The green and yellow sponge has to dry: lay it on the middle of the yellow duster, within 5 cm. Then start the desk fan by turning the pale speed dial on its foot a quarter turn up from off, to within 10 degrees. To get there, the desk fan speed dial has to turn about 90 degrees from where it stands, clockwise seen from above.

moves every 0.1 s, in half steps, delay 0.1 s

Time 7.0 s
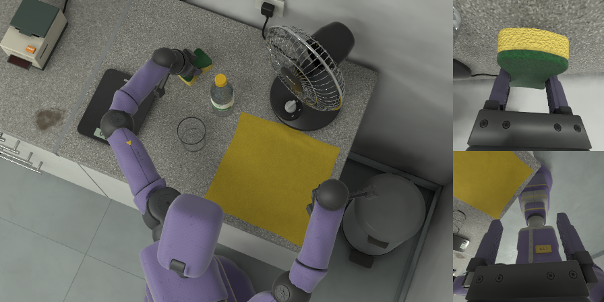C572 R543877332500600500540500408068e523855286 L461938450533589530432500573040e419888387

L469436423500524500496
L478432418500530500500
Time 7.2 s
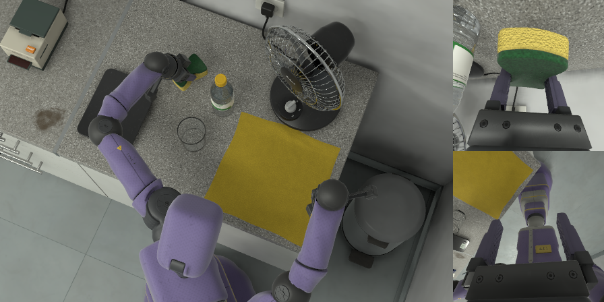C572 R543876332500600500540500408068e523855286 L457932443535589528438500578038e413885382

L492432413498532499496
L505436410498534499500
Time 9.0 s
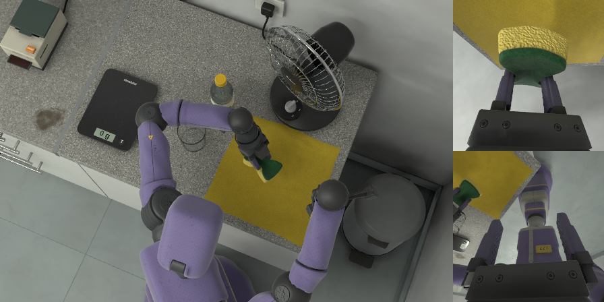C572 R543876332500600500540500408068e523855286 L512935378530590468572501569031e440894394

L531576478501566498506
L516560484501558498500
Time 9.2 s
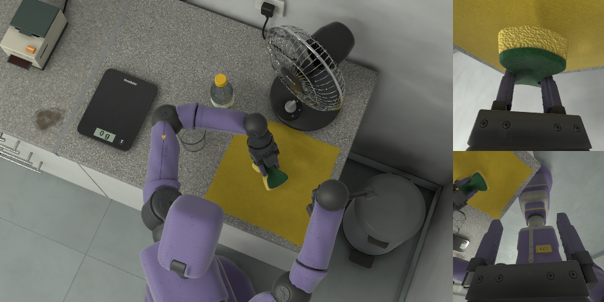C572 R543877332500600500540500408068e523855286 L517944375522590462587500549030e448899395

L504542491500550500506
L499526494500540500500
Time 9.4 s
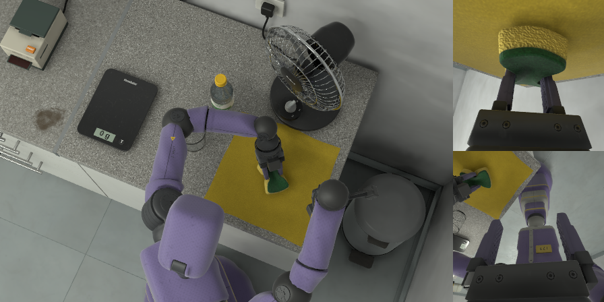C572 R543876332500600500540500408068e523855286 L518950374513590458595500530029e455903394

L496516495500530500506
L496512495500520500500
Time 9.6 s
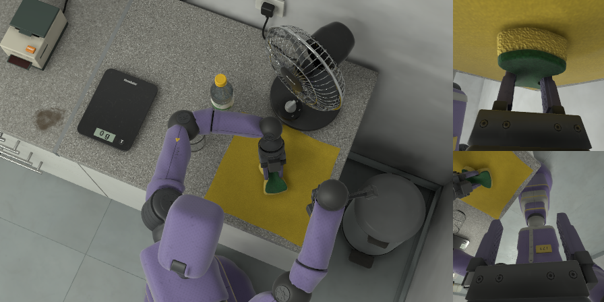C572 R543876332500600500540500408068e523855286 L518952374507590456599500516029e458905393

L498508496500512500539
hold
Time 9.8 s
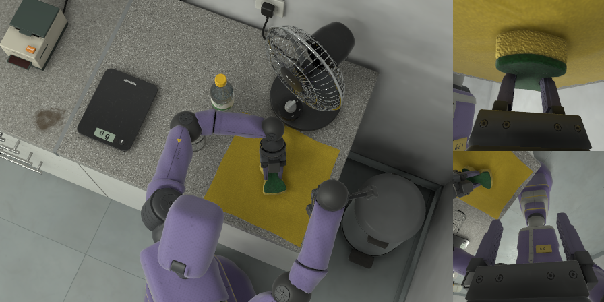C572 R543876332500600500540500408068e523855286 L518953374504589456600500510029e460905393

hold
L498504496
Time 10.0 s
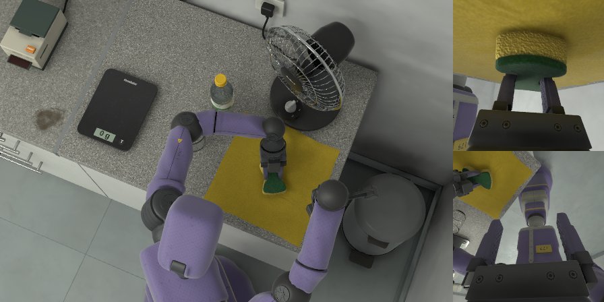C572 R543877332500600500540500408068e523855286 L518953374504589456600500508040e460906393

hold
R496500495
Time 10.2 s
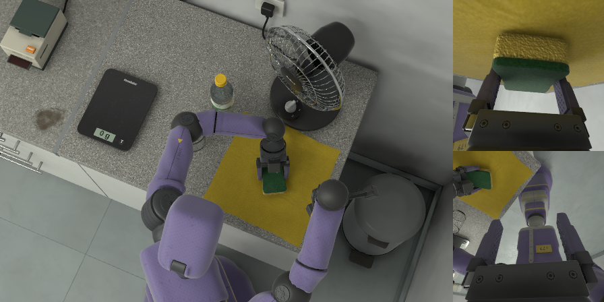C572 R543877332500600500540500408068e523855286 L518954374504590456600500508067e460906393

hold
hold
hold
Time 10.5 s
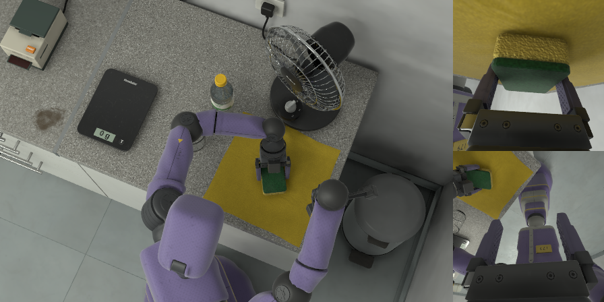C572 R543876332500600500540500408068e523855286 L518954374504590456600500509068e460906393

hold
L498498499
hold
L498498499
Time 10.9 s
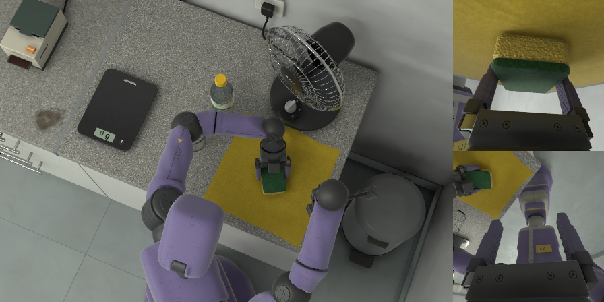C572 R543876332500600500540500408068e523855286 L518954374504590456600500509068e460906393

hold
hold
L497484498
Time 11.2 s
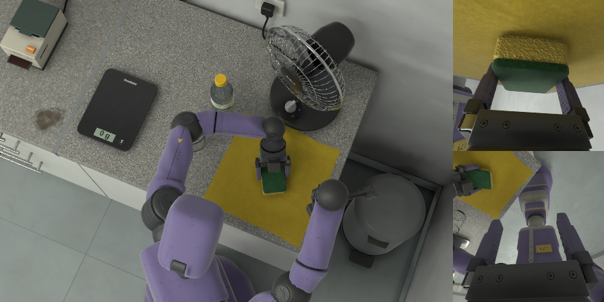C572 R543876332500600500540500408068e523855286 L518954374504590456600500509068e460906393

L497468500
L499454502
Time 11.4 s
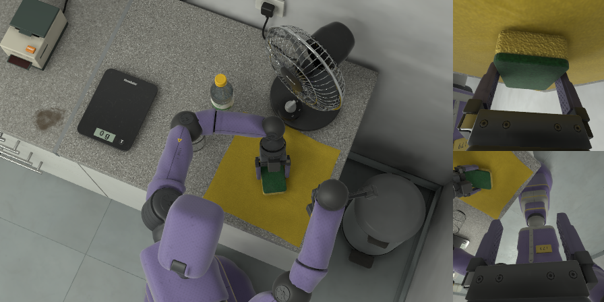C572 R543877332500600500540500408068e523855286 L518951374504590456600500509068e460905393

L499446502506502499500
L506456499525504493500
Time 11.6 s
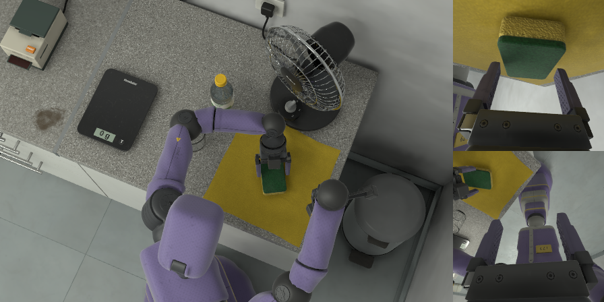C572 R543876332500600500540500408068e523855286 L518946375504590456600500509068e460904393

L515470496544506487500
L529478494556508484500
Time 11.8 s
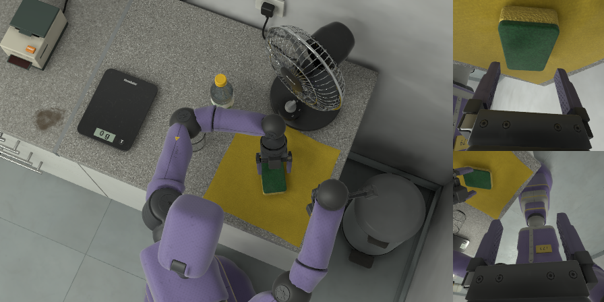C572 R543876332500600500540500408068e523855286 L519942375506594468600495506068e460901394

L540484496562510483496
L540488509565510485500
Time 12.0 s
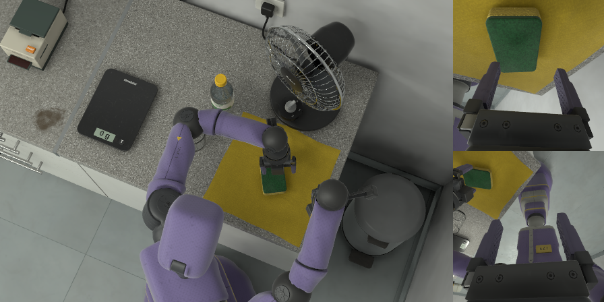C572 R543876332500600500540500408068e523855286 L523940375512599490599488501068e462900394

L536488526565510488500
L525490548566510491496
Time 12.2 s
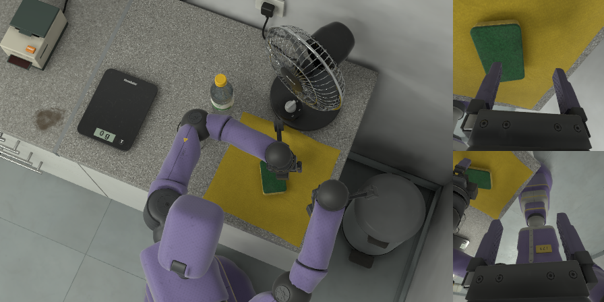C572 R543877332500600500540500408068e523855286 L528939377517598514598484494064e467899392

L514490567569510493500
L502490586570508496496
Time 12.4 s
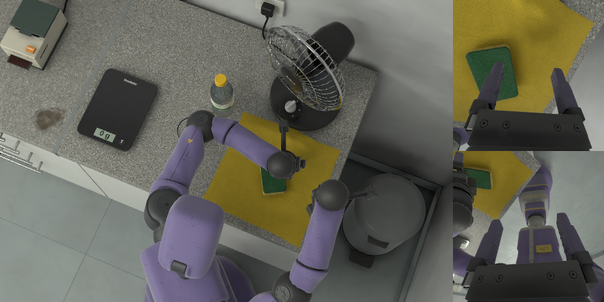C572 R543877332500600500540500408068e523855286 L530938383521590537598483486060e471899391

L492492600568506497500
L484496604569506500496
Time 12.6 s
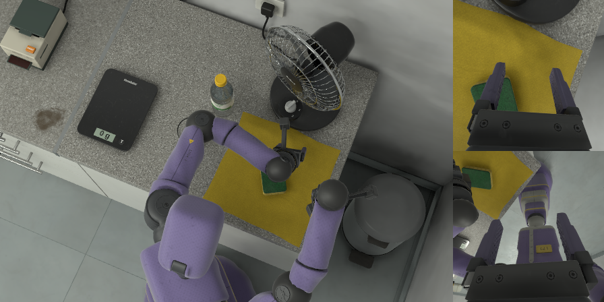C572 R543876332500600500540500408068e523855286 L531937393524577559597486479056e470899391

L480498596566504501500
L484502570556502501496e494508501
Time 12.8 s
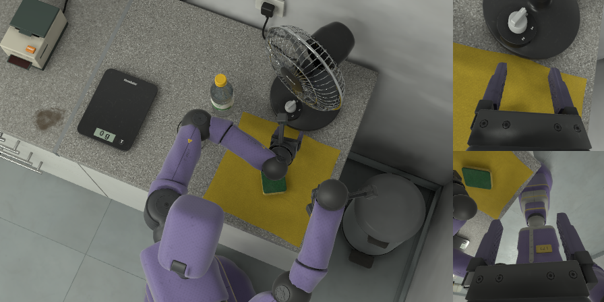C572 R543876332500600500540500408068e523855286 L529936405525560576596492474052e468900392

L491506540542500503500
L494502518523500502500
